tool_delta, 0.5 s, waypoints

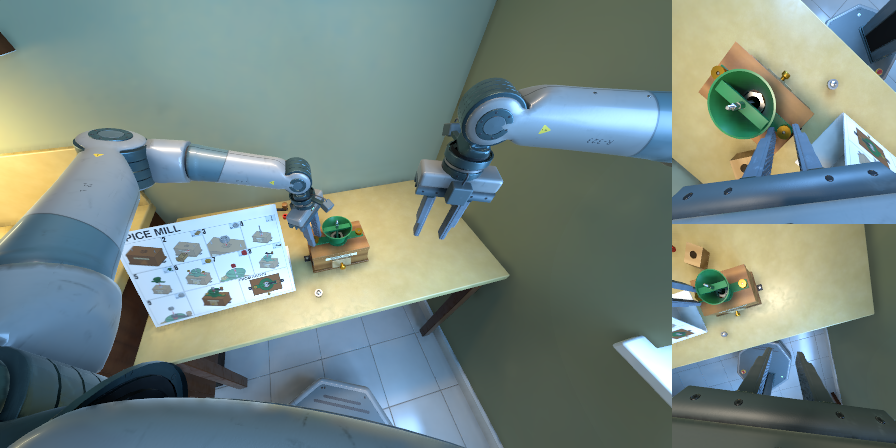R 212 391 323, 0 100 0, 98 0 -17, 44. L -72 594 460, 9 100 2, -43 6 -90, 31. Base. Camera 712, 0 75 66, 100 0 0

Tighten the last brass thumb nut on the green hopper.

R500500500 L500500500500501546469 B500500500
